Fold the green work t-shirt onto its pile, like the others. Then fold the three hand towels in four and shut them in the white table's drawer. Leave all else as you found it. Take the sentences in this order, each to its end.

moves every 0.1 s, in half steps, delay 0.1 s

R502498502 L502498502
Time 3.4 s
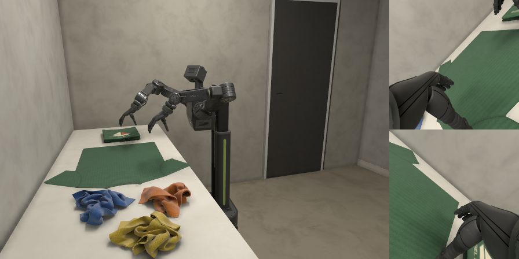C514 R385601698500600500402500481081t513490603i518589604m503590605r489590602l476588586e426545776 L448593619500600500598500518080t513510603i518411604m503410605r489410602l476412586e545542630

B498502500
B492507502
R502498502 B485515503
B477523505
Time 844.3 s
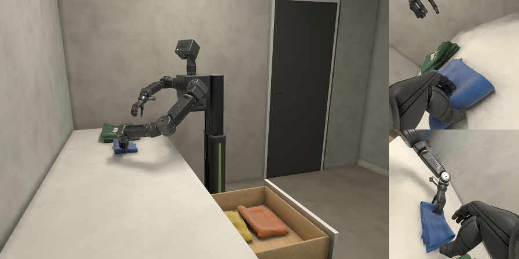C514 R396592732491598481457479412053t513507605i518572605m503573605r490573602l476575592e440540828 L385639673495599515528516405037t513478604i518429605m503427605r490426602l477426592e459586618

L501504504t501490496m500511499r500510500
L501504504t500501500i500509499m500506500r500507500
L500504502t499510503i500502500m500502501r500502500
L500504502t499516503i500498500m500499501
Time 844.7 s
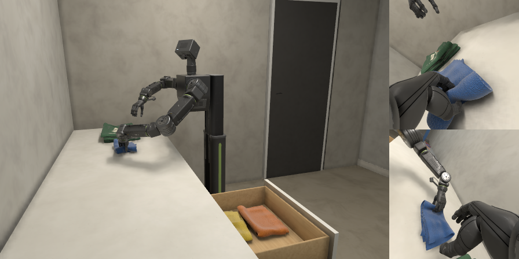C514 R396592733491598481457479412053t513507605i518572605m503573605r490573602l476575592e440540828 L384639674495599515528516405019t514469601i518438605m503436604r490435602l477433592e458586619

L501504504t499512502i500499500m500501501r500502500l500502500
L501504506t499509501
L499504506t500500501i500501501m500502501r500503500l500503500
L500502508t501493499i500501500r500505500l500505500
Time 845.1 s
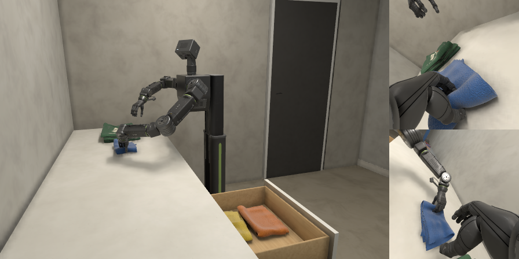C514 R396592732491598481457479412053t513507605i518572605m503573605r490573602l476575592e440540828 L384639675495599515528516405033t512484604i518439605m503438605r490437602l477435592e458586619

Lt502476494i500509498m500504499l500505500
L499504506t504462484i499517494m500509497r500505500l500505500
L499504506t505463482i499519494m500510497l500504500
L501502506t504470484i499519494r500504500l500504500
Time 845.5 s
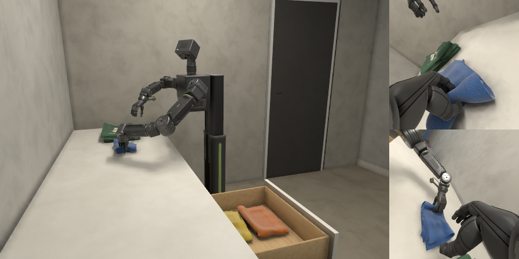C514 R396592732491598481457479412053t513507605i518572605m503573605r490573602l476575592e440540828 L384639676495599515528516405013t514469601i518443604m503442604r490442602l477441592e457586620

L501504506i500520494m500510498r500504500
L499504504t503473484i500521493m501511497r500505500l500503500
L499504504t503472484i499522493m501511497r500505500l500503500
L499504504t502471482m501511496l500503500
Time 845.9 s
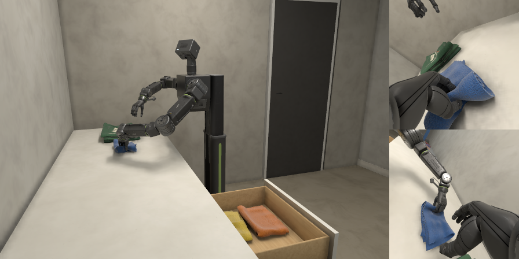C514 R396592732491598481457479412053t513507605i518572605m503573605r490573602l476575592e440540828 L384639677495599515528516405010t516467602i518444604m503444604r490445602l477445592e457586621

L499504506i499522492m500511496r500504500l500503500
L499504504t503470481i501523491m500511496r500504500l500503500
L499502504
Lt502469481r500504499
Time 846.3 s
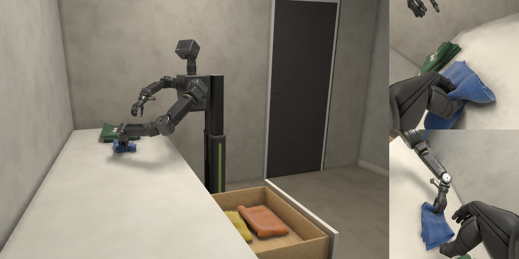C514 R396592732491598481457479412053t513507605i518572605m503573605r490573602l476575592e440540828 L383639678495599515528516405008t517467602i520446605m503447604r490448603l477448592e457586621

L500504502m501510496l500501500
hold
Li494520492
L502502500m500511496
Lt501468481
Li494521491r500503499l500501500
hold
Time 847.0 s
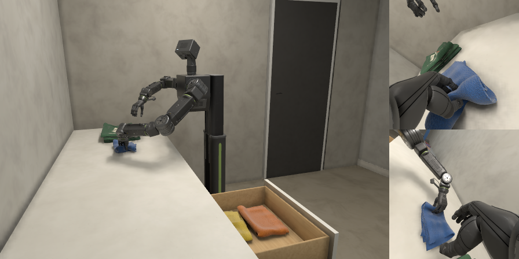C514 R396592732491598481457479412053t513507605i518572605m503573605r490573602l476575592e440540828 L383638679495599515528515405007t517467602i523447605m503447604r489449603l477450592e456586621

Lt502468480i495522491m501512496r500504499
Li498524490l500501500
Lt503468480
hold
L500500500
L500494500
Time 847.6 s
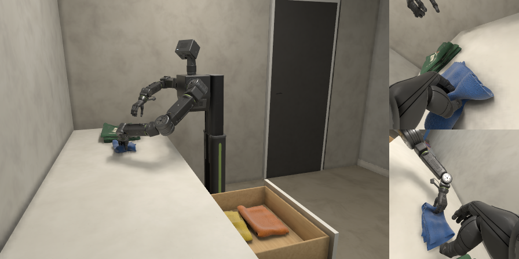C514 R396592732491598481457479412053t513507605i518572605m503573605r490573602l476575592e440540828 L383638679495599515528516405007t515467602i516445605m503447605r489450603l477451592e456586622

L498484502
L499472504
L498458509498498498500l500501500
L498444511
